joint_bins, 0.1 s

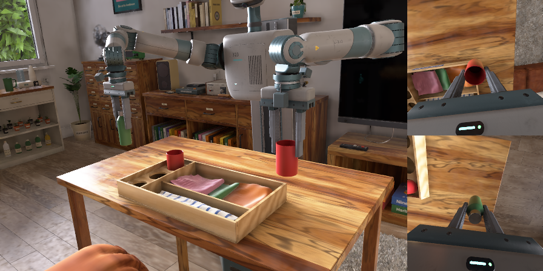R joints 112 35 -117 91 -73 77 51, 659 -261 151, 0 0 -100, -1 -100 0, 45. L joints 99 58 -98 89 96 -88 -149, 635 409 156, 1 1 -100, 0 100 1, 56. Torso joints 608. Base. Camera 1425 802 460, -73 -63 -28, -64 77 -6

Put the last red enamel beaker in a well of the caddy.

128 127 128 125 128 129 127 82 127 124 129 133 128 128 136 105 128 128 128 128
